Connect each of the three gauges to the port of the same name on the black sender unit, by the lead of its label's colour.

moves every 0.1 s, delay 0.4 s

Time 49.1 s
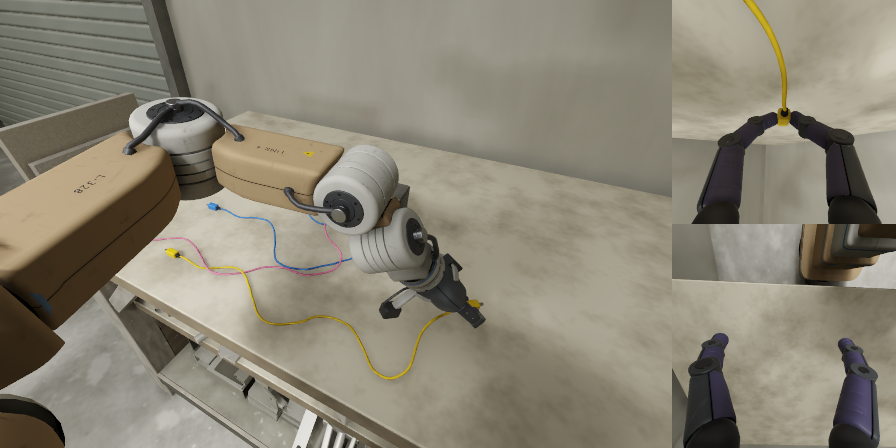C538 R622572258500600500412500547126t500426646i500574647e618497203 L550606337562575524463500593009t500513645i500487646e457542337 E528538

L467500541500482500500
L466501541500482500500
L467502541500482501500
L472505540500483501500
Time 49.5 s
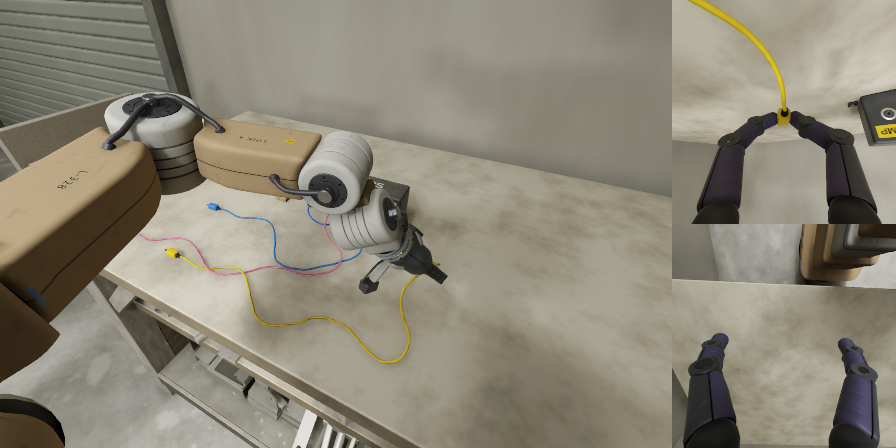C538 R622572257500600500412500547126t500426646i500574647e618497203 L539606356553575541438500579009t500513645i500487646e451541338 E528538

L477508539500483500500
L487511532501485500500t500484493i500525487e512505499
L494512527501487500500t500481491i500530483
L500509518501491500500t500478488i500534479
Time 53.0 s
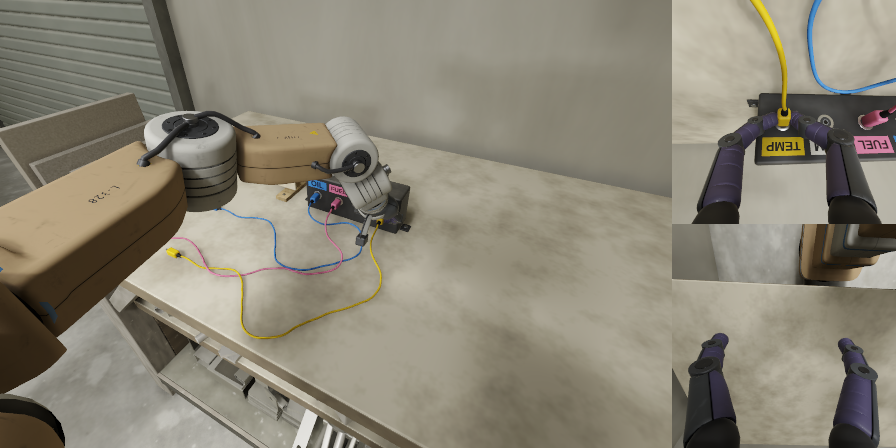C538 R622572258500600500412500547126t500426646i500574647e618497204 L526613399524576561407500537008t500513645i500487645e459545337 E528538

L502499504t500470482i500543469
Lt500469481i500543470
hold
L503499505
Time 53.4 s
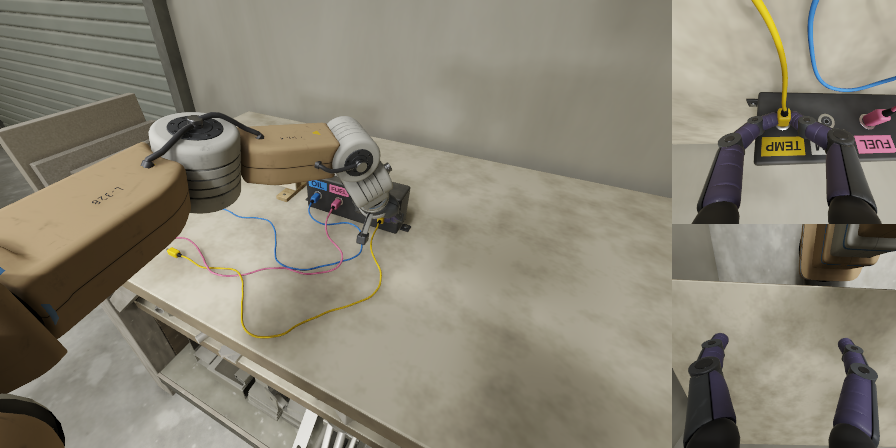C538 R623572258500600500412500547126t500426646i500574647e618497205 L526613400524576560407500537008t500512645i500488645e461546337 E528538

L504499506
hold
hold
hold
L501499501
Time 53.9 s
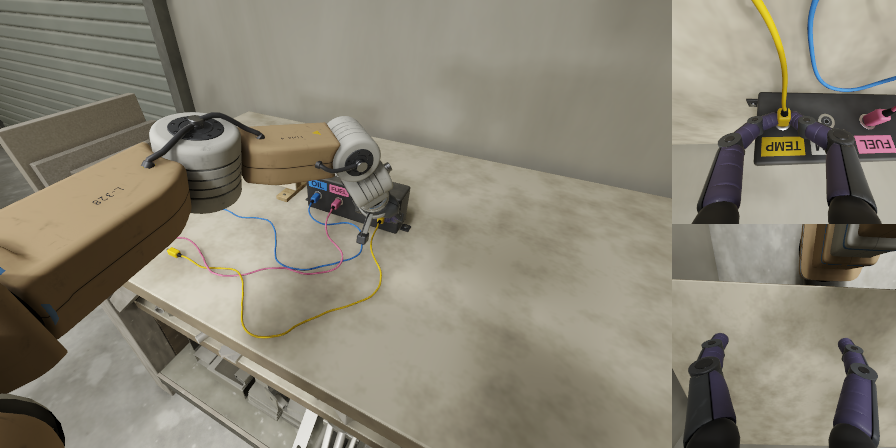C538 R623572258500600500412500547126t500426646i500574647e619497205 L526613401524576560407500537008t500512645i500488645e461546337 E528538

L498499497
L498499497
L499499497
hold
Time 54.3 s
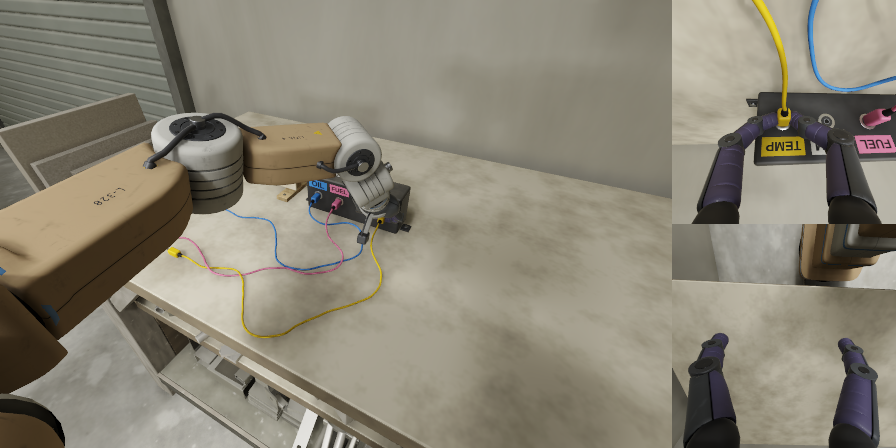C538 R623572258500600500412500547126t500426646i500574647e619497205 L526613401524576560407499537008t500512645i500488645e462546337 E528538

hold
Lt500476487i500535479
Lt500491497i500513495
Lt500501500i500499500
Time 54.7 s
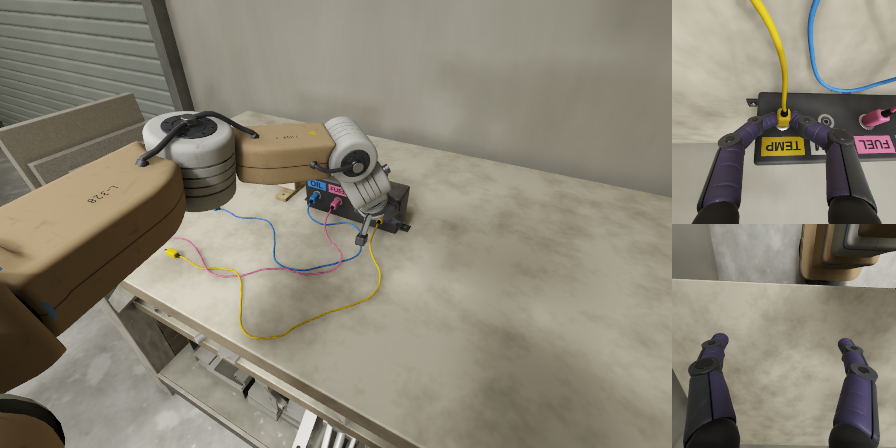C538 R622572258500600500412500547126t500426646i500574647e618497203 L525613399524576561407500537008t500512645i500487645e459545336 E528538

Lt500503500i500497500
Lt500504500i500495500
Lt500508500i500492500
Lt500509500i500493501
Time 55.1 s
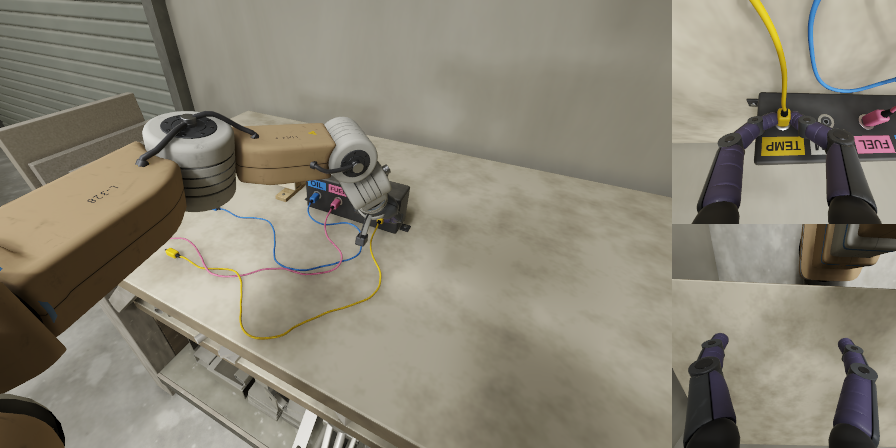C538 R622572257500600500412500547126t500426646i500574647e618497203 L525613399524576561407500537009t500513646i500487646e459545336 E528538

Lt500505500
hold
hold
L498497498
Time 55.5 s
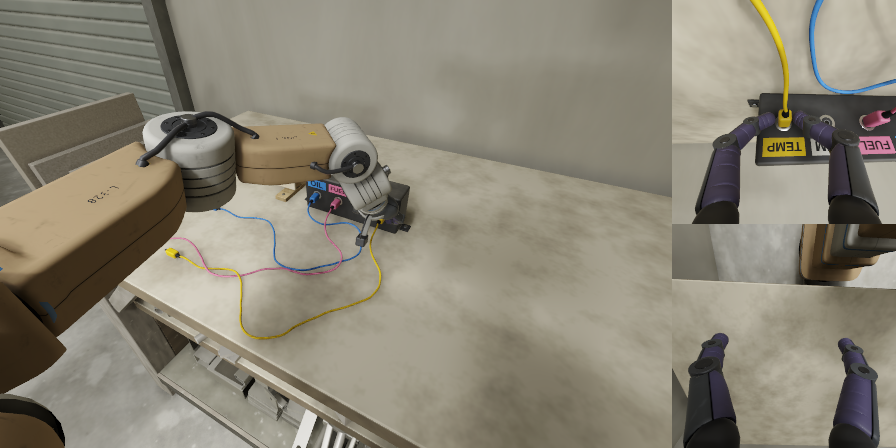C538 R622572257500600500412500547126t500426646i500574647e618497203 L525613399524576561407500537023t500520646i500481646e459545336 E528538

L495491494500501499500
L491484489500502499500
L485476484501503500500
L480470480501504500500
L473467480501505499500e465479503
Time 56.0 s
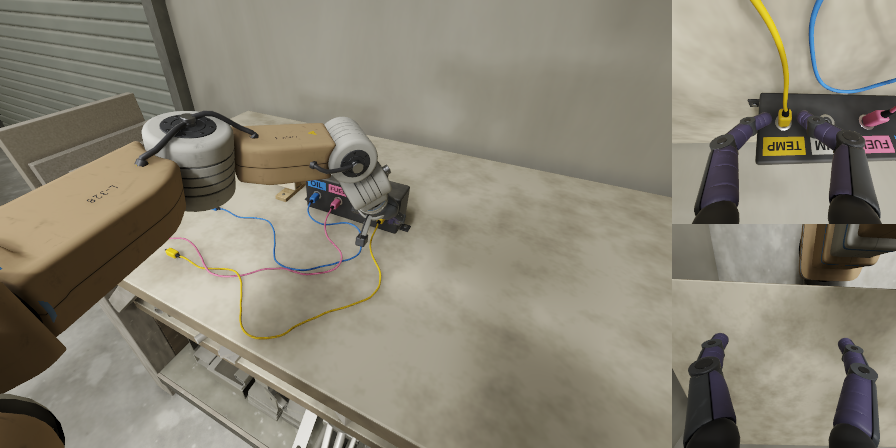C538 R622572257500600500412500547126t500426646i500574647e618497203 L525612398524576561407500537029t500523646i500478647e458545336 E528538

L466466482501507499500e457480501
L459471486501508500500
L454475489501510499500
L454476489502511498500
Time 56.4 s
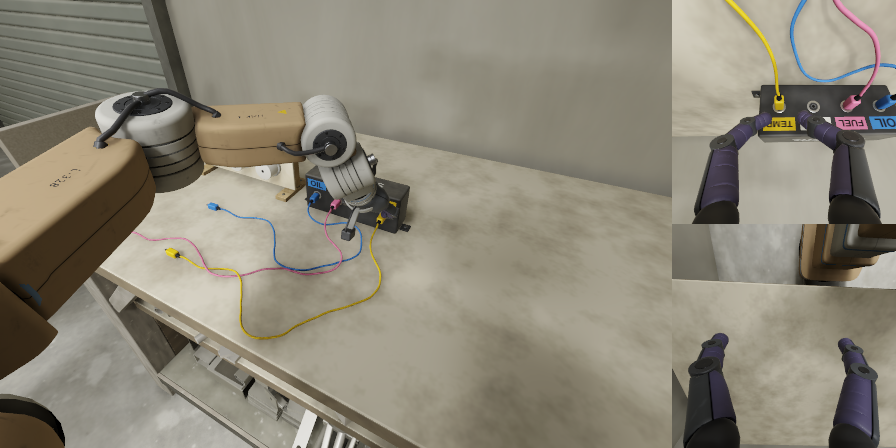C538 R622572257500600500412500547126t500426646i500574647e618497203 L519601391528574561409500542029t500523646i500478647e448540338 E528538

L454477486503511498500
L455478483503512498500
L457478481503512498500
L460479480502511498500
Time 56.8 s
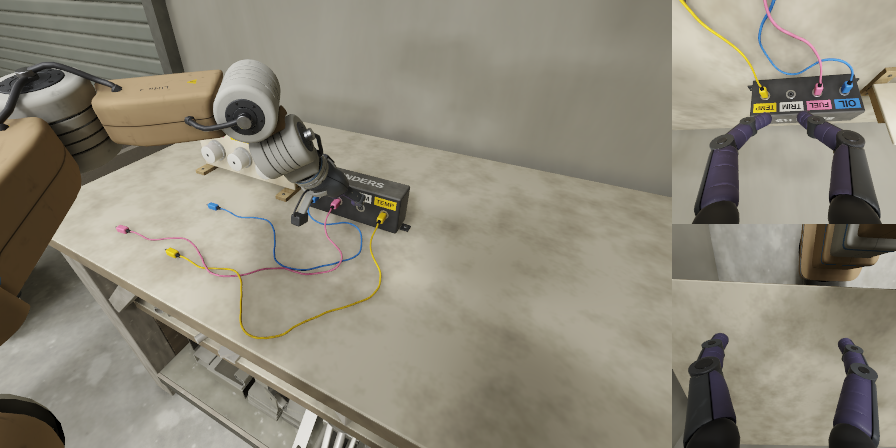C538 R622572257500600500412500547126t500426646i500574647e618497203 L504591386536572559414500552029t500523646i500478647e426534337 E528538

L466481481502510498500
L472483483501508498500
L479486485501507498500
L489491491
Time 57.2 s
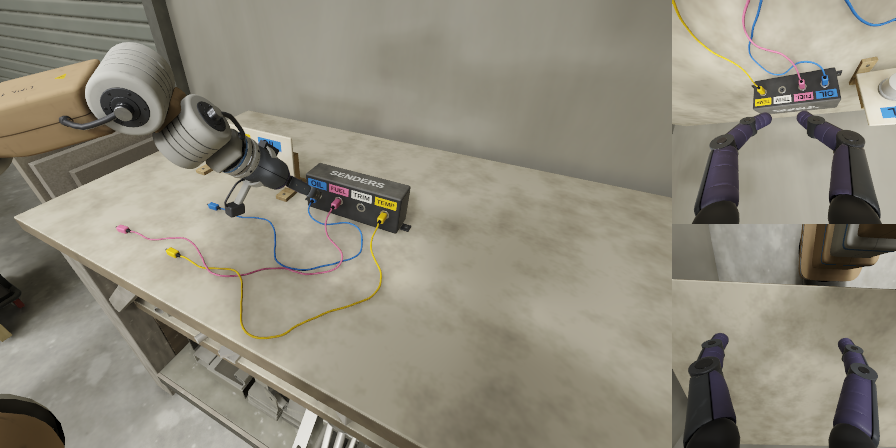C538 R622572258500600500412500547126t500426646i500574647e618497203 L484580378549568555425500567029t500523646i500478647e400536327 E528538

L497497496
hold
hold
L500498498
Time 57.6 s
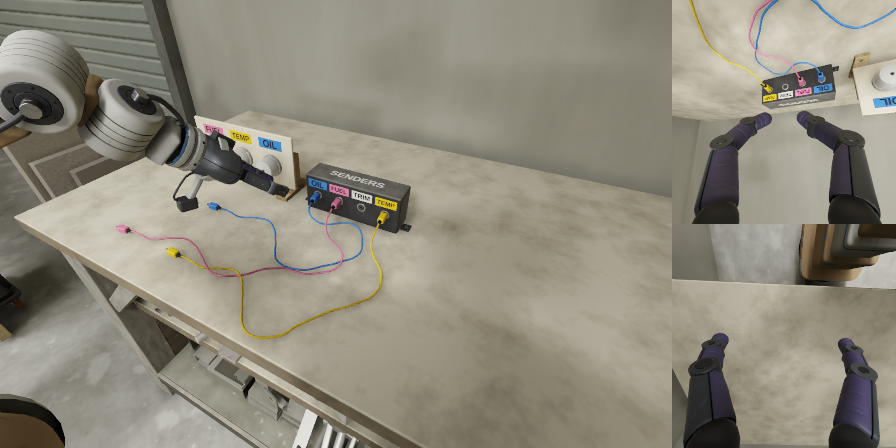C538 R623572258500600500412500547126t500426646i500574647e619497204 L474574372556565551433500574029t500523646i500478647e386539315 E528538

hold
B500501500
B500505500
B500510500
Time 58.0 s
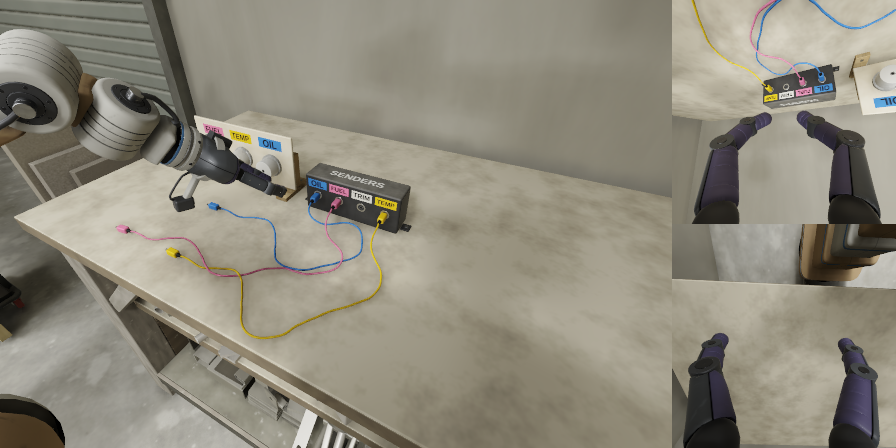C538 R623572258500600500412500547126t500426646i500574647e618497204 L473574371557565550434501575029t500523646i500478647e385539314 E528538

B500515500
B500520500
B500526500
B500531500
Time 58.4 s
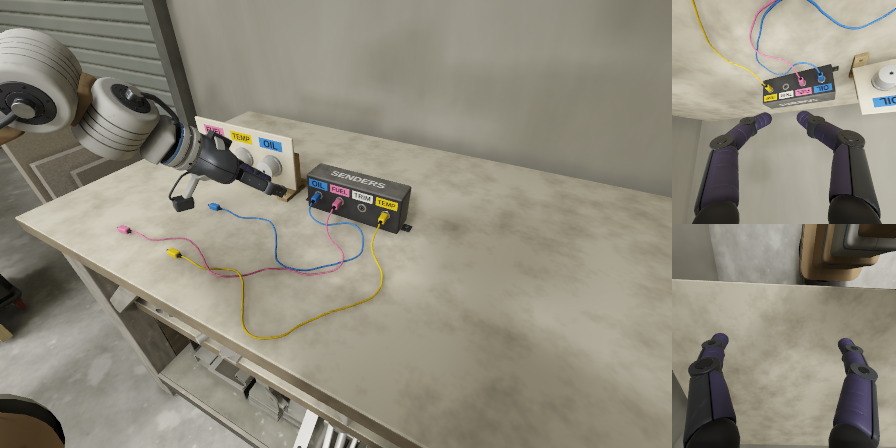C538 R622572258500600500412500547126t500426646i500574647e618497204 L473574371557565550434500575029t500523646i500478647e385539315 E528538

B501536500
B501541500
B500545500
B500549500
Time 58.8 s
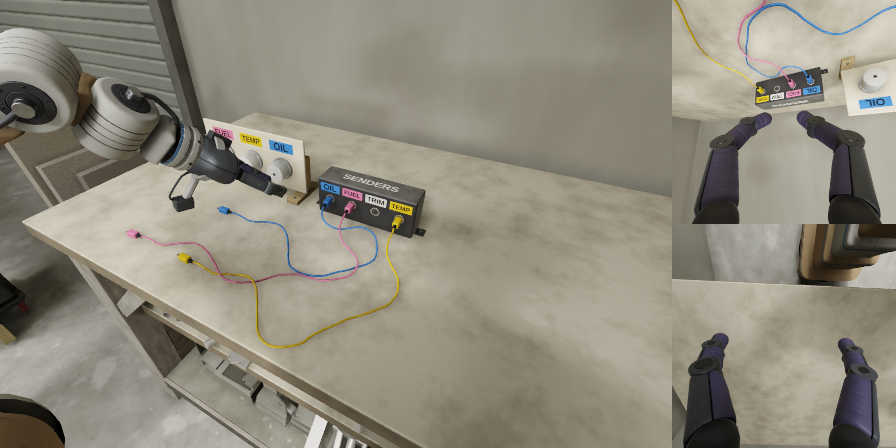C538 R622572258500600500412500547126t500426646i500574647e618497204 L473574371557565550434500575029t500523646i500478647e384539315 E528538

B500553500
B500557500
B500560500
B501563501
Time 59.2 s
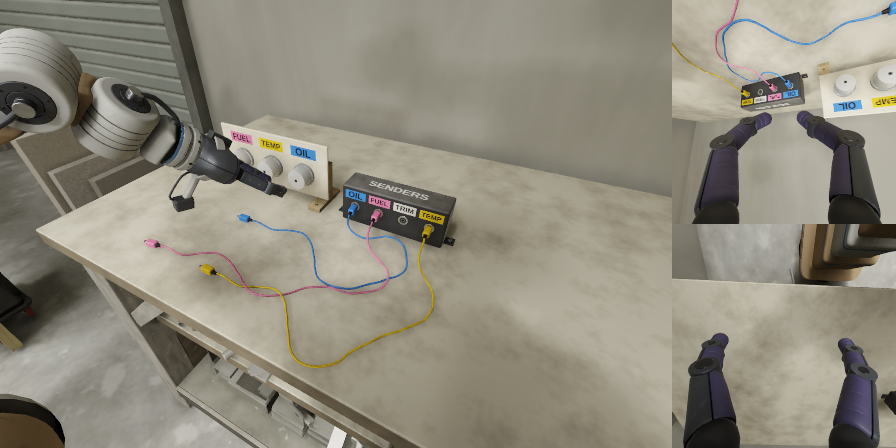C538 R622572258500600500412500547126t500426646i500574647e620497202 L473574371557565550434500575029t500523646i500478647e387539313 E528538

B501566501
B500569500
B500570500
B500570500
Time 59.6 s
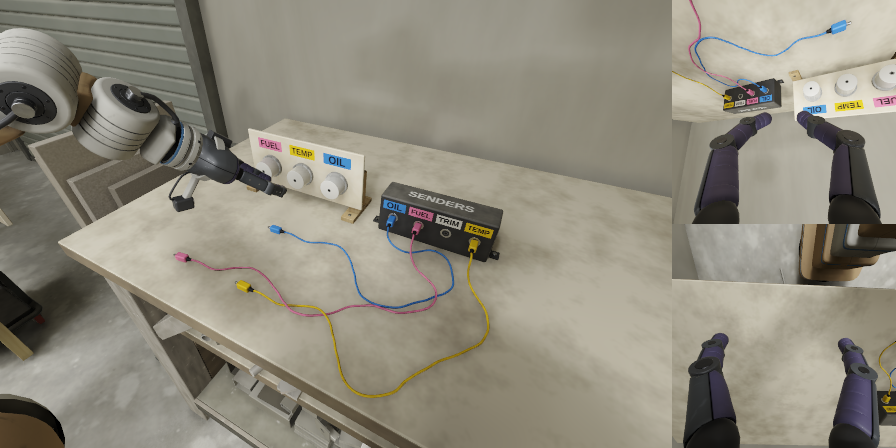C538 R622572258500600500412500547126t500426646i500574647e621497202 L473574371557565550434500575029t500523646i500478647e388539313 E528538

B501571500
B501571500
B500573500
B500574500
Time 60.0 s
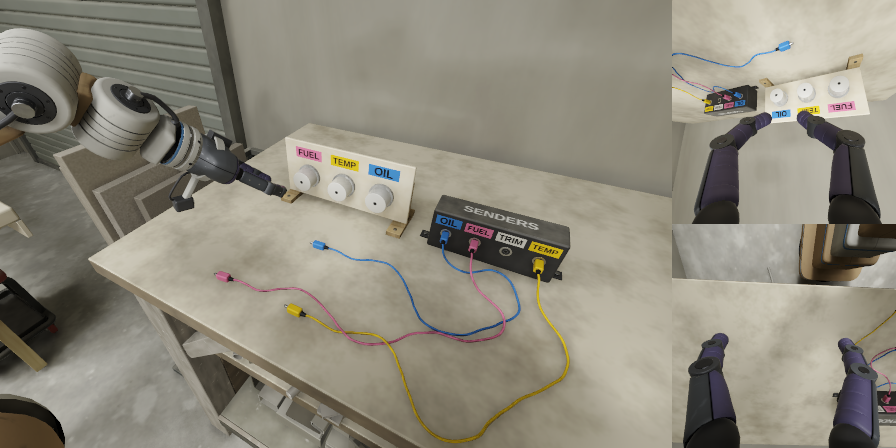C538 R622572258500600500412500547126t500426646i500574647e622497202 L473574371557565550434501575029t500523646i500478647e388539313 E528538

B500572500
B500570501
B500569501
B501567500
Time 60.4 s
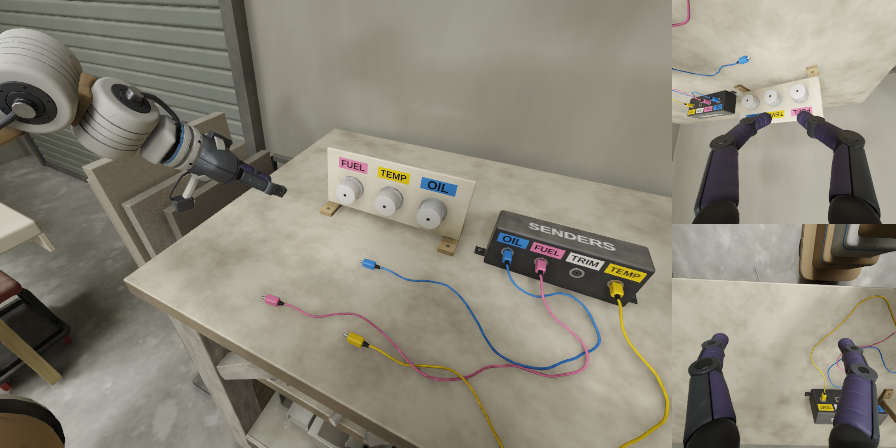C538 R622572258500600500412500547126t500426646i500574647e622497202 L473574371557565550434500575029t500523646i500478647e388539313 E528538

L501498498 B501567500
B500562500
B500560500
B500558500
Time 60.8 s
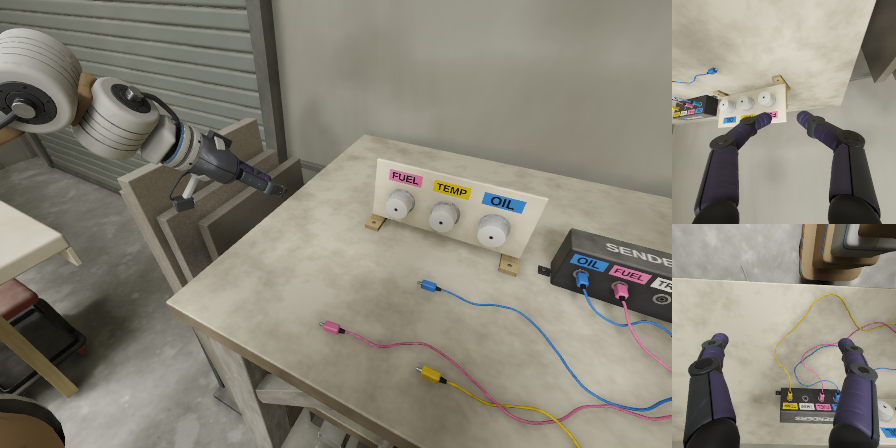C538 R623572258500600500412500547126t500426646i500574647e622497202 L473574371557565550434501575029t500523646i500478647e388539313 E528538

B500553500
B501550500
B501546500
B500542500
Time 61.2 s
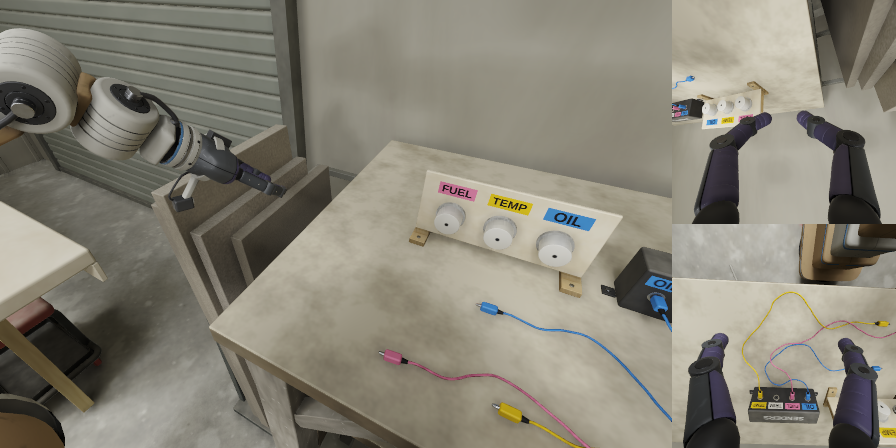C538 R623572258500600500412500547126t500426646i500574647e622497202 L473574371557565550434501575029t500523646i500478647e388539313 E528538

B500537500
B500533500
B500528500
B500523500
